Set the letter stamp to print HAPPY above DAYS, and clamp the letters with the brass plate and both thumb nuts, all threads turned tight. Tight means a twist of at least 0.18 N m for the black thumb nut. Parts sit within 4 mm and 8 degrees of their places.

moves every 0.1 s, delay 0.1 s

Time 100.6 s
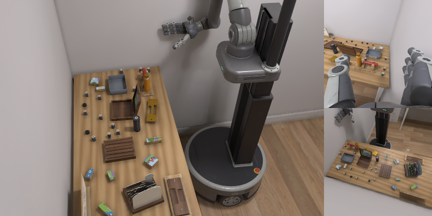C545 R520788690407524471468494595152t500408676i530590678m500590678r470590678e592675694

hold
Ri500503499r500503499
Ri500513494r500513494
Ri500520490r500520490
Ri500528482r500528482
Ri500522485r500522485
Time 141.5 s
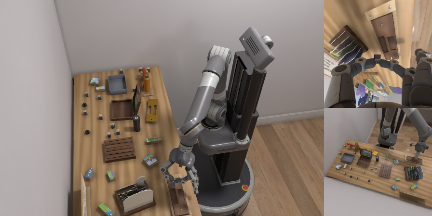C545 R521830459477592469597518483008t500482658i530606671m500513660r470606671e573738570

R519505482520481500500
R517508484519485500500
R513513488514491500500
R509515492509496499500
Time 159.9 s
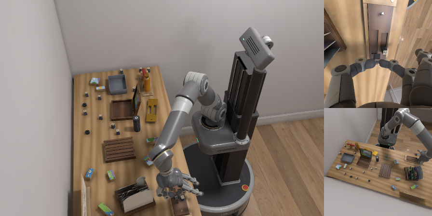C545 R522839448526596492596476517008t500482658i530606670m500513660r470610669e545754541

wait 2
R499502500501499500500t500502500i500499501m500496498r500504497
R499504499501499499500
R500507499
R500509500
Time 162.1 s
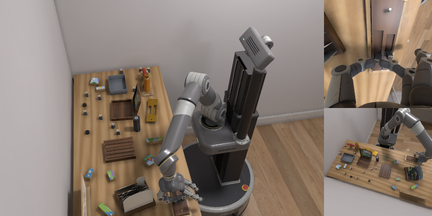C545 R522848447517598491597485518008t500482658i530605671m500512659r470610669e546754541

hold
R500497500
R500492501501500499500
R499489501501500497500
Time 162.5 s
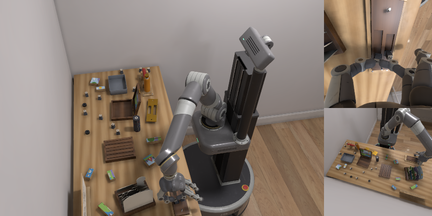C545 R522847447517598491597485518008t500482658i530605671m500512659r470610669e547753541

R499489501501500496500
R499489501501500495500
R499489501501500495500
R498492501501500496500
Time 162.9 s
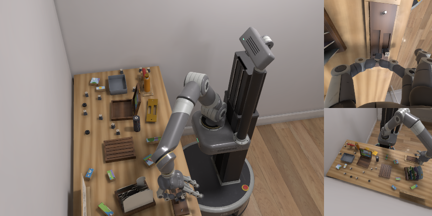C545 R522842447523597493596479518008t500482658i530605671m500512660r470610669e545754541

R499495500501500497500
R500497500
hold
hold
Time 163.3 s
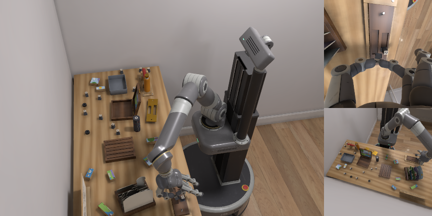C545 R522840448526596494595475517008t500482658i530605671m500512660r470610669e543755540

hold
R501502500498500503500
R501503500497500507500
R502503500496500510500
R502504500496501512500
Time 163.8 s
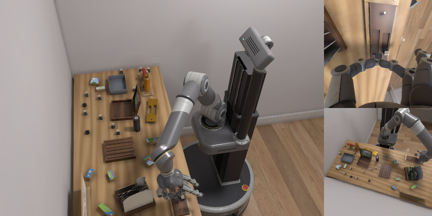C545 R522841447522597492596480518008t500482658i530605671m500512660r470610669e546753542

R503505501496501512500
R503505501496500510500
R501505500498500507500
R500506500
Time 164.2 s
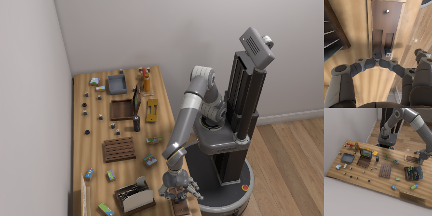C545 R523843447505599486598498518008t500482658i530605671m500512660r470610669e553748546

R499507500
R499506501t500504498m500497499
R500503500
hold
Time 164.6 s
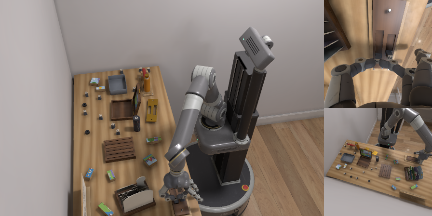C545 R522846447502599485598500518008t500482658i530605671m500513660r470610669e553748546

hold
R500500501
hold
R499501500500500497500
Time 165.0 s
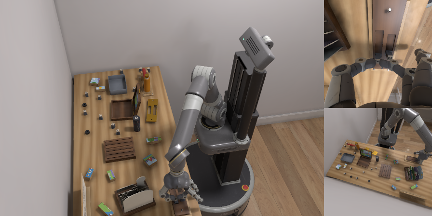C545 R523846447502599485598500518008t500482658i530605671m500513660r470610669e553748546

R499501500500499494500
R498502500501499495500
R499502500501500497500
R500502498
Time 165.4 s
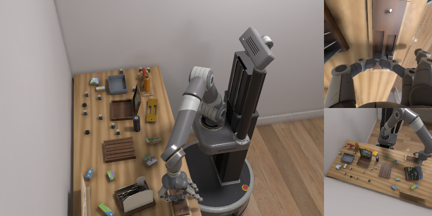C545 R522847447508599486598494518008t500482658i530605671m500513660r470610669e551750545

R499501498
hold
R500501499
hold
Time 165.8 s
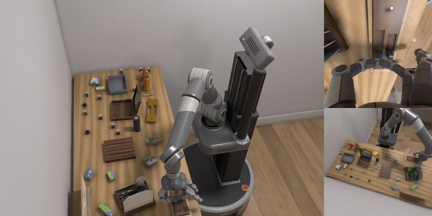C545 R522847447509599486598493518007t500483658i530605671m500513660r470610669e550750544

hold
hold
R500501500499499501500
R500501499499498501500
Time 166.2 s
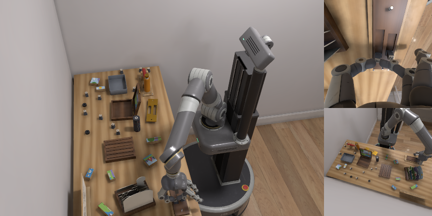C545 R522847446509599486598493518007t500483658i530605671m500513660r470610669e550751544

R500501500500499500500
R500502500500500498500
R501502500500500498500
R502502500501500498500t500502499m500495497
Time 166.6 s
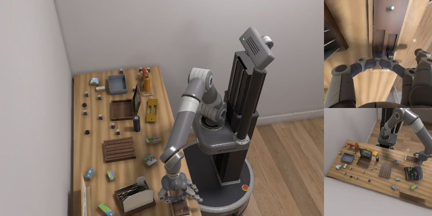C545 R522848446510599486598493520007t500483658i530605671m500513660r470610669e549751544

hold
hold
hold
Rt500501499m500497499r500502499
